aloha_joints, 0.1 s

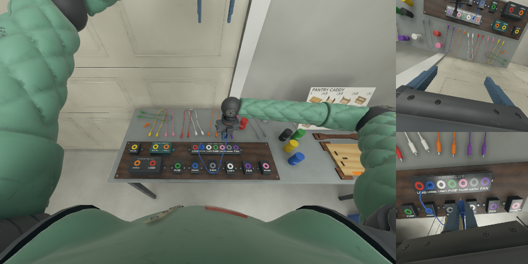R joints 66 48 -89 126 72 -88 -111, 548 -150 193, -11 -2 -99, 16 -99 0, 13. L joints 102 16 -82 79 -81 103 -115, 841 -70 634, 0 0 -100, 0 100 0, 110. Torso joints 869. Base. Head 0 54. Camera 140 -4 818, 58 0 -82, 0 -100 0
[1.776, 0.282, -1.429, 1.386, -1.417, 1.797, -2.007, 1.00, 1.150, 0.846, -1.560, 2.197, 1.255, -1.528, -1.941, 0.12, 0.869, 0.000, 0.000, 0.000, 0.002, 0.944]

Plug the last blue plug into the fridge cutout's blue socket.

[1.777, 0.282, -1.429, 1.386, -1.416, 1.797, -2.006, 1.00, 1.155, 0.742, -1.577, 2.169, 1.370, -1.595, -1.942, 0.00, 0.869, 0.000, 0.000, 0.000, 0.001, 0.942]
